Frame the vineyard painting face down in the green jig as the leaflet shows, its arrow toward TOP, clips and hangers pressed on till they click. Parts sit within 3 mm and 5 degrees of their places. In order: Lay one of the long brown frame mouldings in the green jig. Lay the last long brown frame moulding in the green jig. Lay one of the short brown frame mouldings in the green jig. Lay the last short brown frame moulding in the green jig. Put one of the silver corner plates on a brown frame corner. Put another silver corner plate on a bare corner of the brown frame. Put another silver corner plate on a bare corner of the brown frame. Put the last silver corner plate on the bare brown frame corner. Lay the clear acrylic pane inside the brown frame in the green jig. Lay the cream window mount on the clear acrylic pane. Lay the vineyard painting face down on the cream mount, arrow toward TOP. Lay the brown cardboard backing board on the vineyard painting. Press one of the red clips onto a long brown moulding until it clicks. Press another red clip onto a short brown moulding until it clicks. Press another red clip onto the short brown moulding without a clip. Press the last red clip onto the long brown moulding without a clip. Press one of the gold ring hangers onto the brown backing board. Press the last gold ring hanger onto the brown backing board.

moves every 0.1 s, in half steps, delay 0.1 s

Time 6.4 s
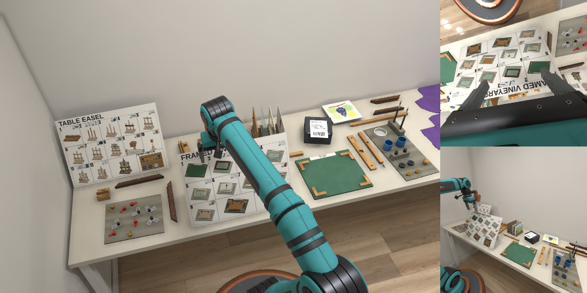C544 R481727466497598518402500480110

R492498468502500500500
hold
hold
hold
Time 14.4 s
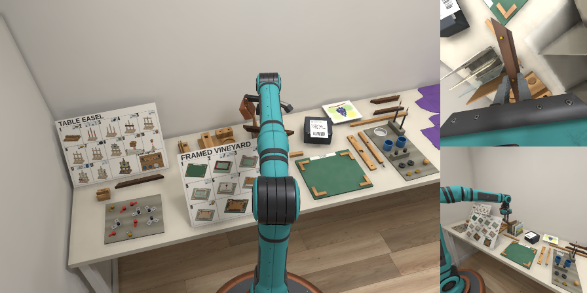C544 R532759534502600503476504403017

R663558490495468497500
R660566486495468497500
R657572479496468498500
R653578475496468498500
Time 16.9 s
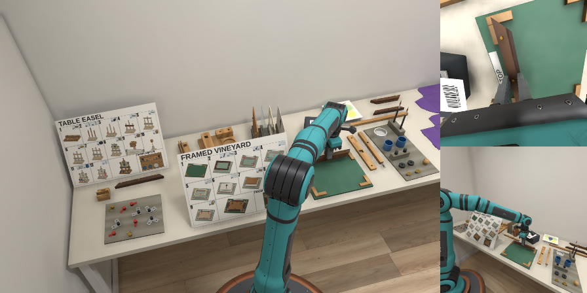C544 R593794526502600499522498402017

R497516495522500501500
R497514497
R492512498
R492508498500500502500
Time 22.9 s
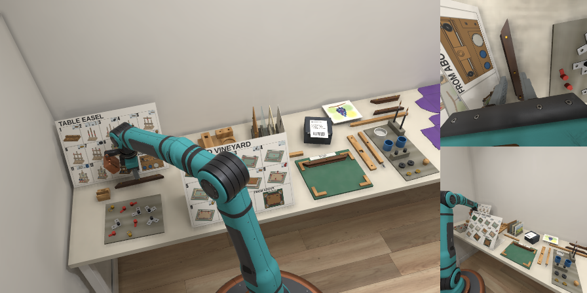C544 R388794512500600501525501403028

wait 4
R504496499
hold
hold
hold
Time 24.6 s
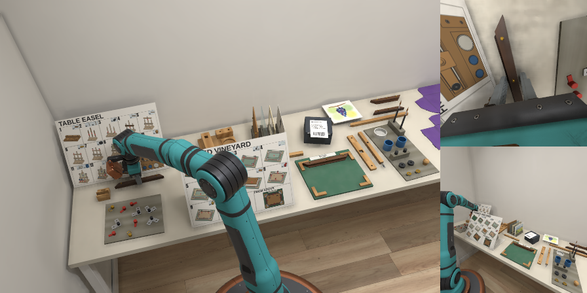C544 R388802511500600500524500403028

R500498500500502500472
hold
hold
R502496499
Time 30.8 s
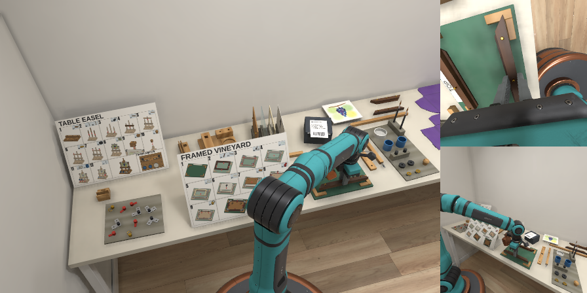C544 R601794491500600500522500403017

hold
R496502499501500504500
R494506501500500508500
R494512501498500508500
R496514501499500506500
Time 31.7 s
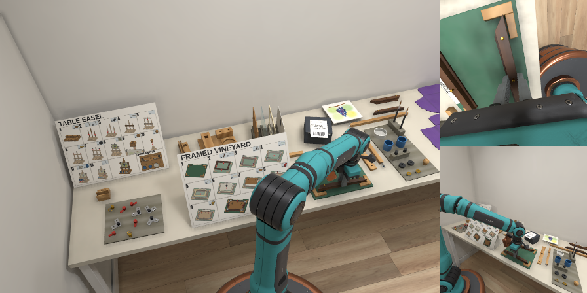C544 R601798491496600499522500402017

R499510496502500492500
R497510493502500492500
hold
hold
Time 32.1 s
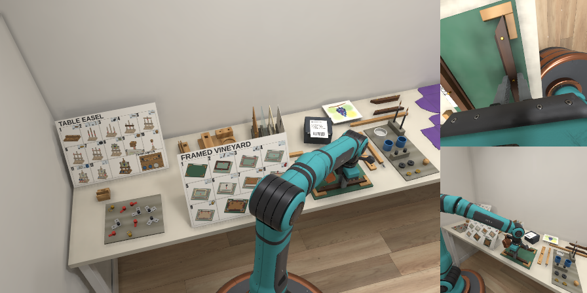C544 R601800491499600500522500403017

R498500498
hold
hold
R498500498500500500519
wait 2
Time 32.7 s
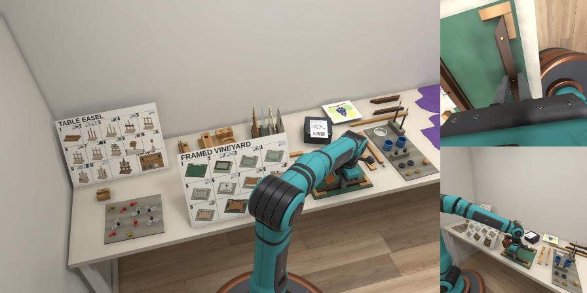C544 R601800491500600500522500402029

hold
R498486498
R498464498
R505442515500500500492
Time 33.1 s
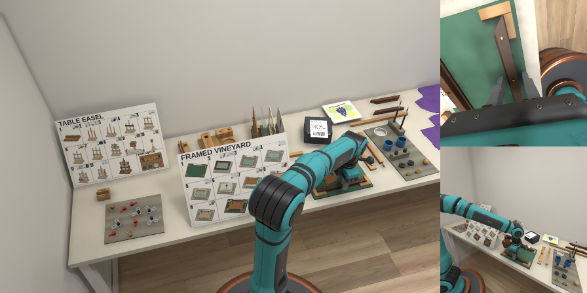C544 R601799491500600500522500402036

R512428546
R526436586
R536458623
R543478647
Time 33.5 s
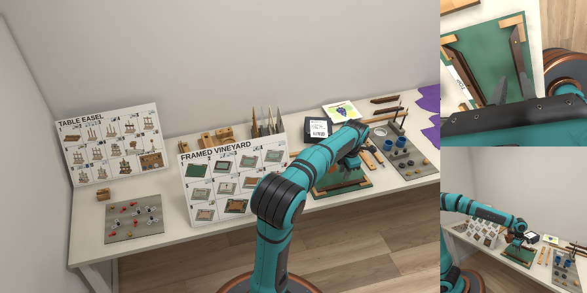C544 R603790498500600500522500402028

R546494660
R545498664502502498500
R543500664
R541498665
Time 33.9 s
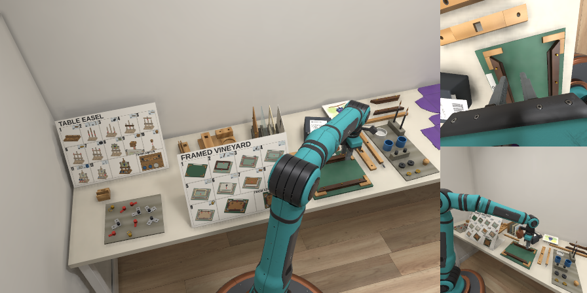C544 R610788523500600499522499402028

R539500666
R538500668
R535500669
R533500669502502500500
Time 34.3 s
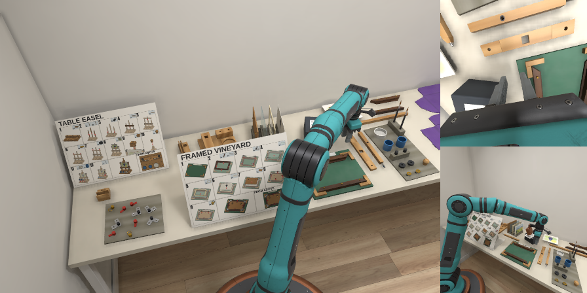C544 R617789549500600500521500402028

R531500668
R530500666
R527500663
R521500645
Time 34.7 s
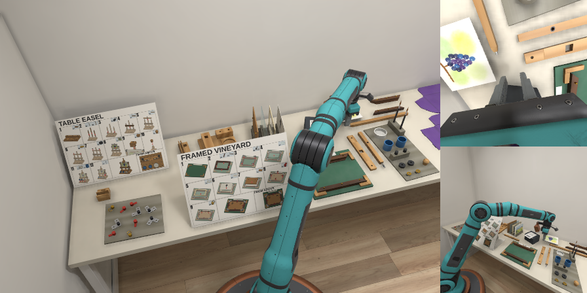C544 R622789576500600500520500402028

R517498616
R511498576
R506496540
hold
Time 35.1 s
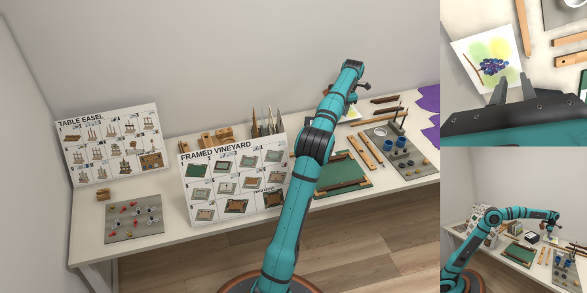C544 R625789594500600500520500402028

R499496504
R498496500500502500500
hold
hold
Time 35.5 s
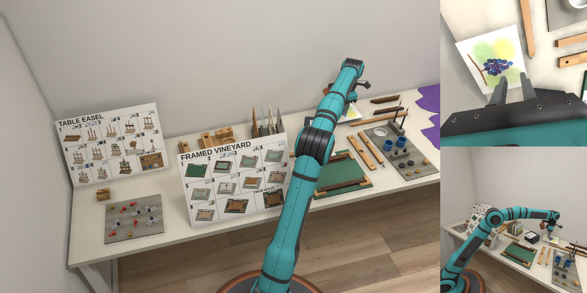C544 R625789596500600500520500402028

hold
B500497500
B500488500
R500498498 B500475499
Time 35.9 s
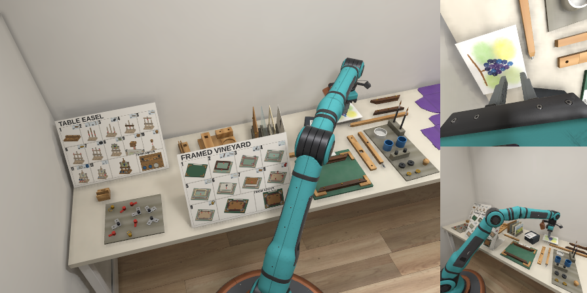C544 R626789596500600500519500402028

B500461499
B500450499
B500441499
B500435499
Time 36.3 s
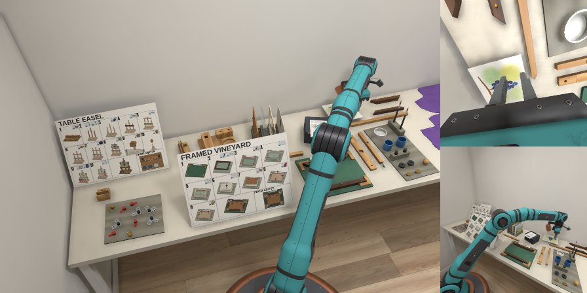C544 R643789599500600500519500402028

B500433499
B500434499
B500438498
B500445498
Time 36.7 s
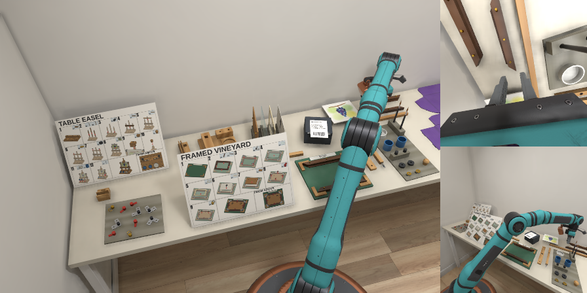C544 R670789604500600500519500402028

B500454499
B500466500
B500480500
hold
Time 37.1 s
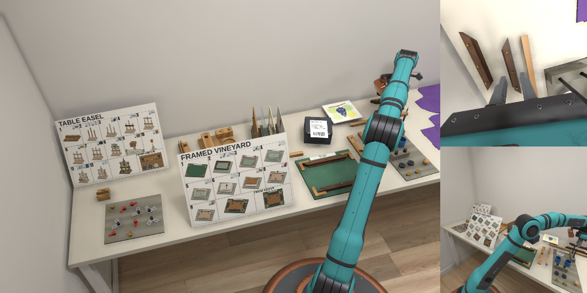C544 R688789607499600500518500402028

hold
hold
hold
R496514499
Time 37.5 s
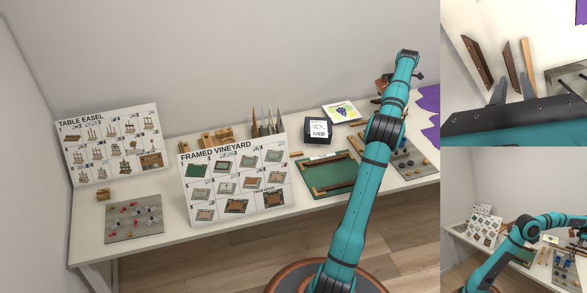C544 R688789607500600500518500402028

R488532500
R484552501500498500500
R483562503
R487560502
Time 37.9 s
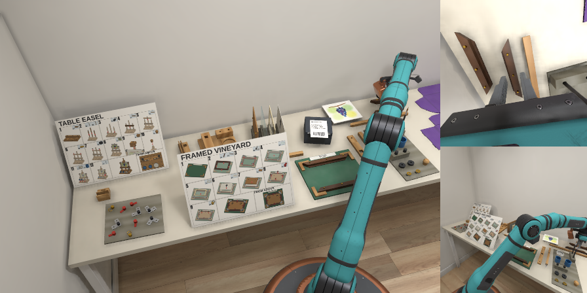C544 R687795607500600500519500402028

R492550500
R496530497
R498514498
hold
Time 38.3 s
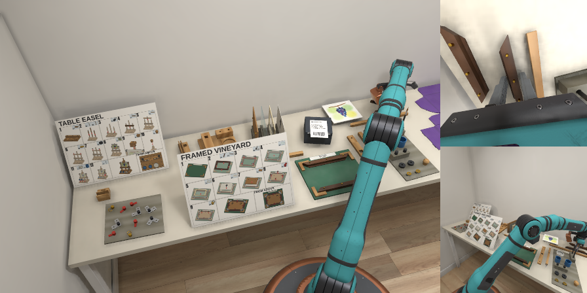C544 R686803608500600500519500402028

hold
R498496498500500500472
R498496498
hold
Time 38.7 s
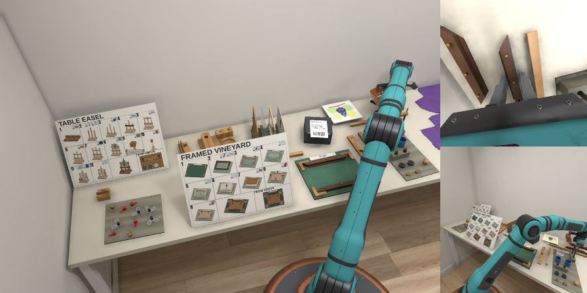C544 R686803608500600500519500402018

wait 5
R498494498
hold
hold
R498472498
R495450495500502500500
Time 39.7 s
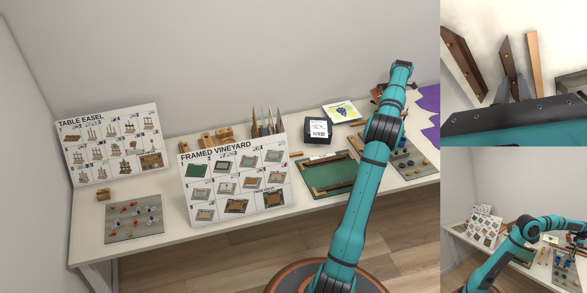C544 R685803608499600500519500402017

R473420480500514500500
R446406461500528500500
R410414437500546500500
R384430418500560500500
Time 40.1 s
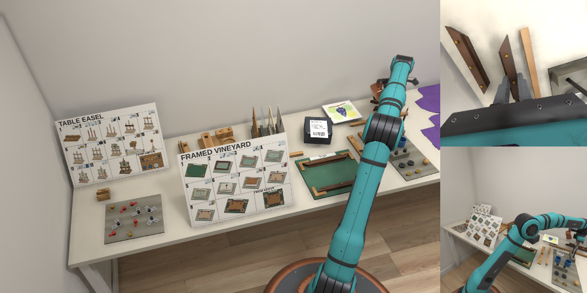C544 R683794606499600500513500401017

R367448406500568500500
R361454399500574500500
R358458399500574500500
R358458399500574500500
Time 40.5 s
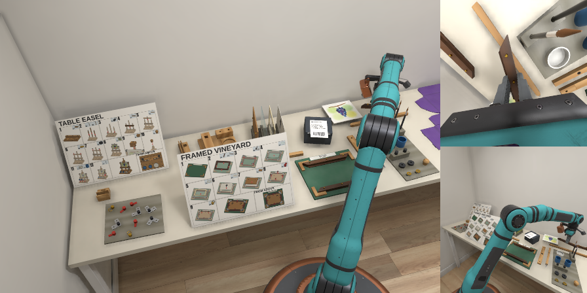C544 R664784593500600500479500402017

R358458399501574502500
R359458398501574502500
R360460398501574502500
R358462397498572501500
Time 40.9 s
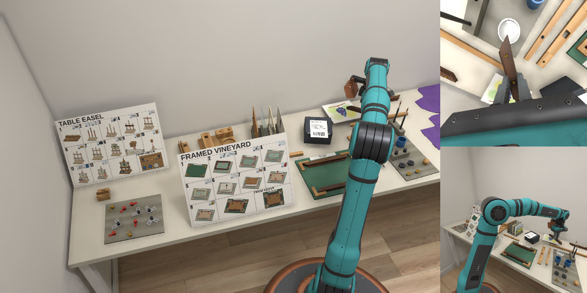C544 R642778577500600500442500418017

R360468394498568501500
R362474390499564501500
R367486384500558500500
R371496379500552500500
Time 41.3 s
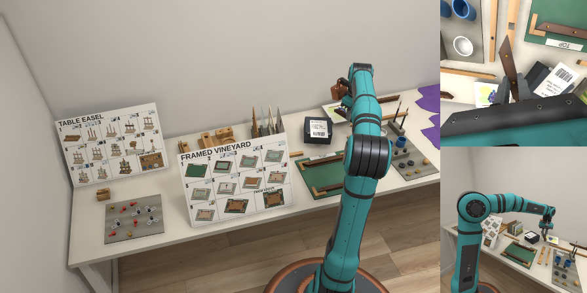C544 R620773561500600500416500446017

R375506374500544500500
R381516370499536502500
R386528365499528502500
R394538365499520502500
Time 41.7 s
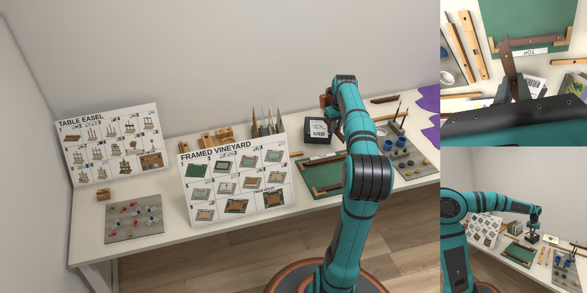C544 R602774544501600500406501467017

R400548362
R406554363500506502500
R413560365
R422564376
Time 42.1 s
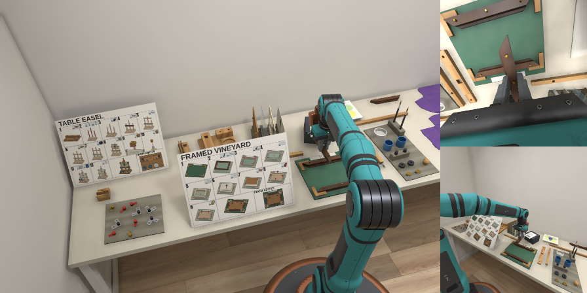C544 R584781521501600500402501478017

R441566405
R464562441
R482544471
R492524488
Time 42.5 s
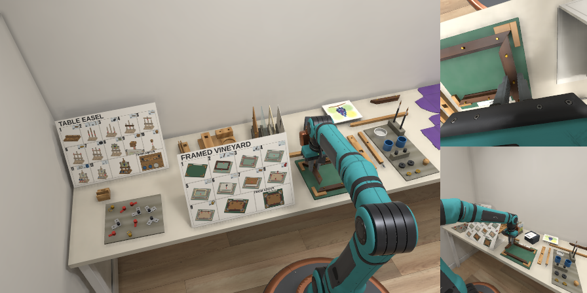C544 R573791504500600500402500479017

hold
hold
hold
hold
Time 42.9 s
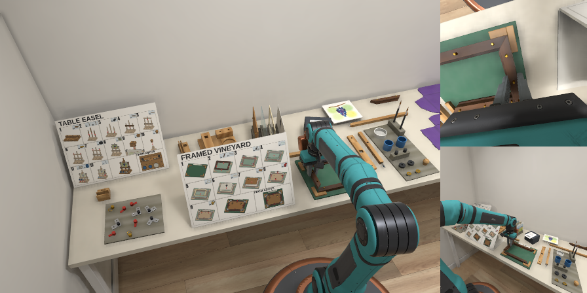C544 R572795503500600500402500478017

hold
hold
R502500500
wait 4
R502502502506500501500
R503506505510500502500
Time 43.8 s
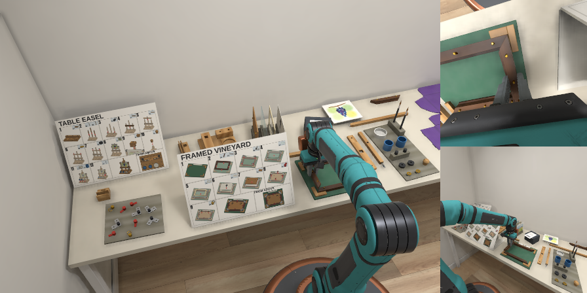C544 R573795503500600500402500478017

R502512502516498503500
R500516500516498503500
R500514492512496501500
R501510488
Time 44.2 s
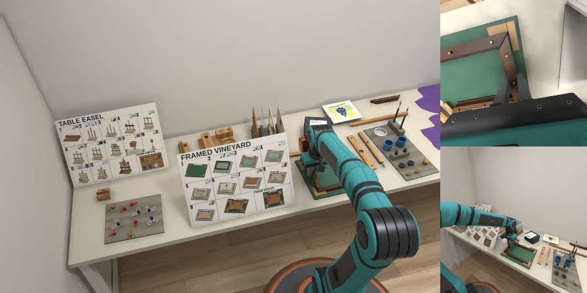C544 R573797504498600507403500477017

R501506488500498500500
R500506492494500499500
R503506497492502498500
R505504497494506499500
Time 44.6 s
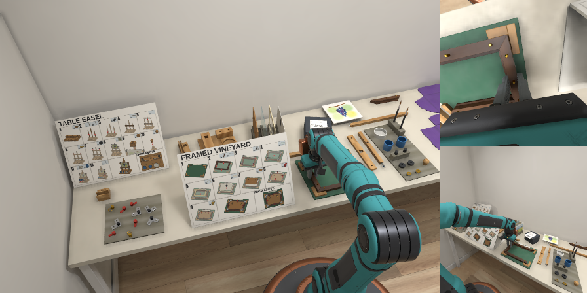C544 R573798503498600507403500477017

R505506497494506499500
R502508498492504498500
R500512498490500498500
R498514500
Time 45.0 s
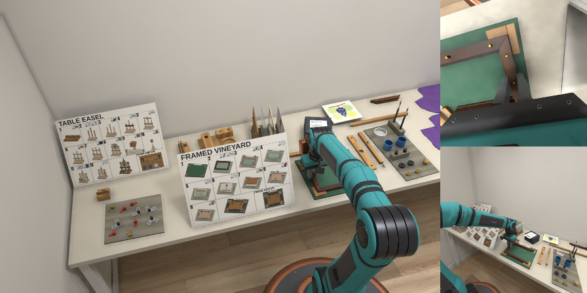C544 R573799503499600503402500479017

R498510500494498499500
hold
hold
hold
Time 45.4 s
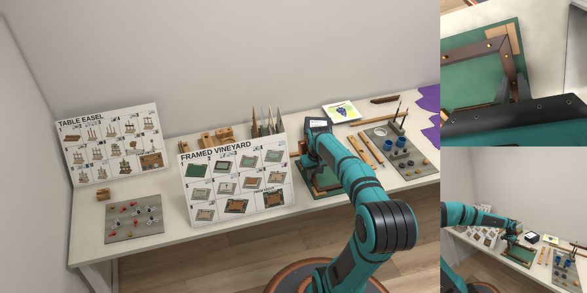C544 R573801503500600500402500479017

R498502498500500500519
hold
hold
hold
R500494498
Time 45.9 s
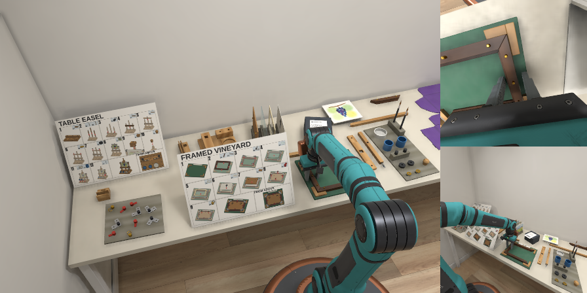C544 R573801503500600500402500479036

R500474498
R503452503500498500492
R524430522502484498500
R549422546503468497500
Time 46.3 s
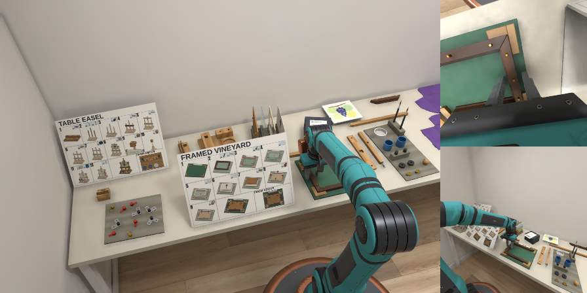C544 R573797503500600500402500478028

R581438575505446495500
R605458599507430496500
R619476612508420495500
R625484618510416494500
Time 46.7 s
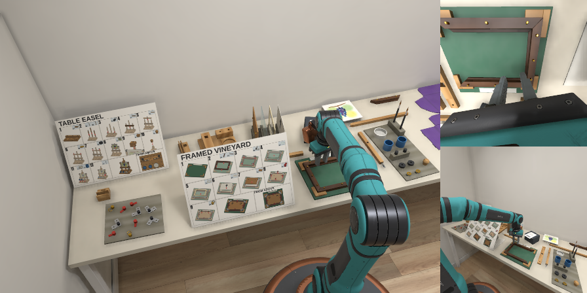C544 R585788515501600504413503451028

R627486621510414492500
R628486621510414490500
R628486621511416492500
R627488622511418491500
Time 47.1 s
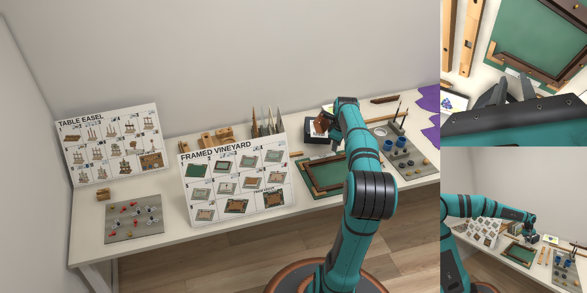C544 R605786534501600509444508418028

R625488621509422492500
R623490624510428493500
R622492624508436493500
R621496624507444494500
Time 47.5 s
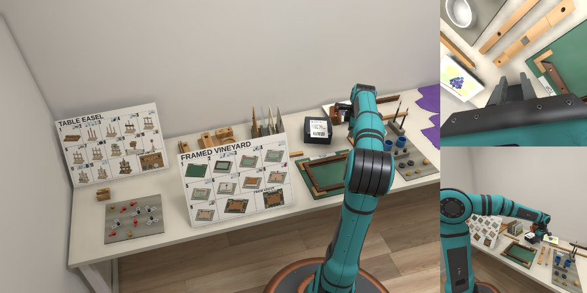C544 R624784553499599514482514403028

R618498625505452495500
R617500625506460496500
R617500627506468496500
R614502628504474496500
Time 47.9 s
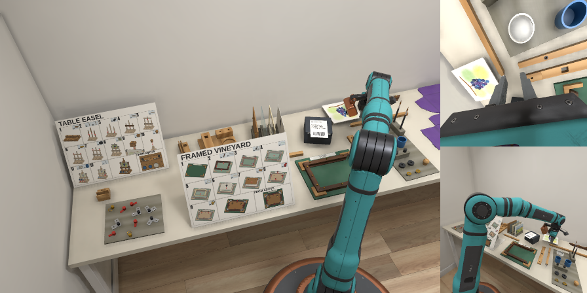C544 R643784573497599516509517402028

R613504627
R612508630502490498500
R612508629
R612510631
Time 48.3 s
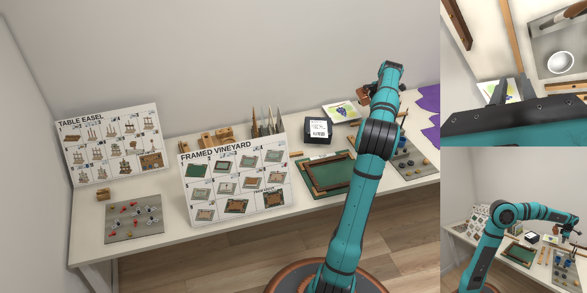C544 R661785593496598517518518403028

R609510631
R609510629
R608512627
R599516617
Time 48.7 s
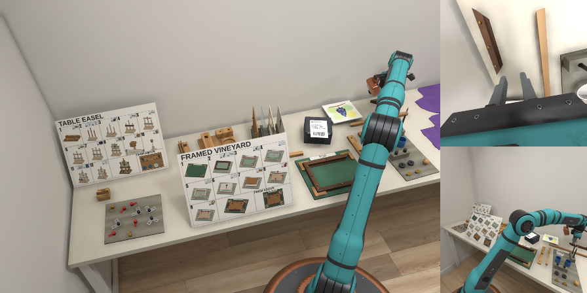C544 R678787614496598517519518403028

R574528590
R548536558
R521528527
R508514510
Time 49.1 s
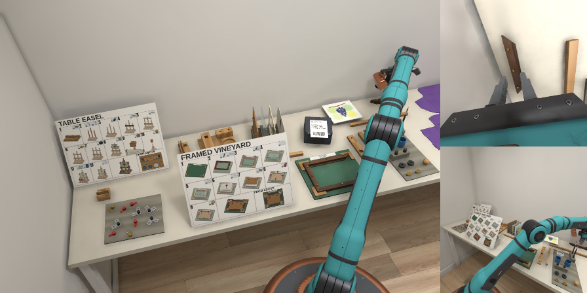C544 R690792628496598517519518403028

hold
hold
hold
R498498498
R498500498
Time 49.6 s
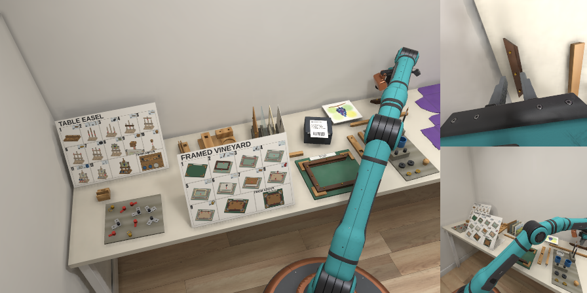C544 R691794629496598518519518403028

R496516497
R496532499
R494546499
R494550499
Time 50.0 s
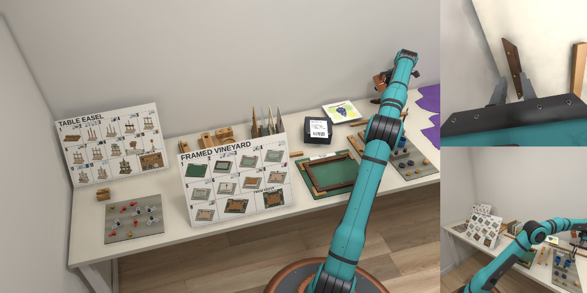C544 R691797629496598518519518403028

R496536499
hold
R498504498
hold
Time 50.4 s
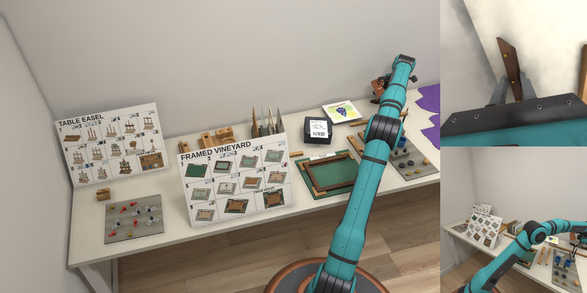C544 R690803629496598518519518403028

R498498498500500500472
hold
hold
hold
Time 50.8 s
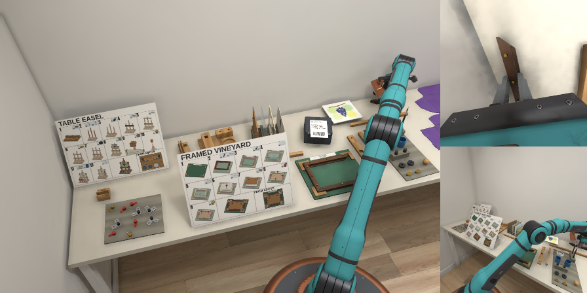C544 R690803629496598518519518403018

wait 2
R498474498
R495450493500502500500
R479424472500514500500
R456410441500528500500
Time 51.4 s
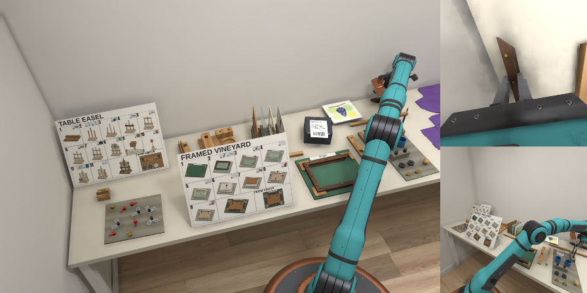C544 R690799629496598517518518403017

R429418406498546500500
R409438381498560502500
R397458366496568502500
R392468360496570502500
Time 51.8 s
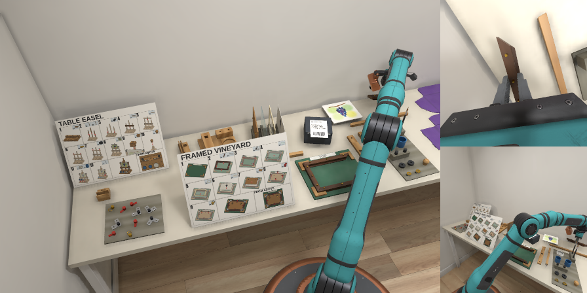C544 R680788616500598517494517402017

R393470357494572503500
R394470355495570503500
R395474353495570504500
R396480349494568502500
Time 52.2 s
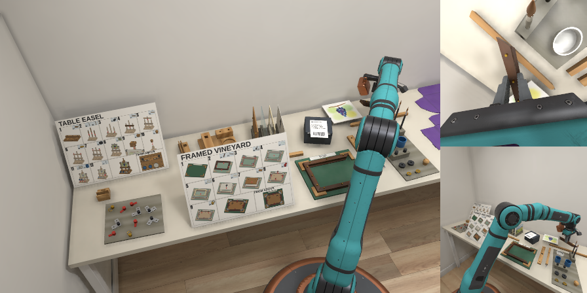C544 R665784596505599514461515409017

R398486346496564502500
R402490344497562502500
R408496343497558503500
R411502341497554503500
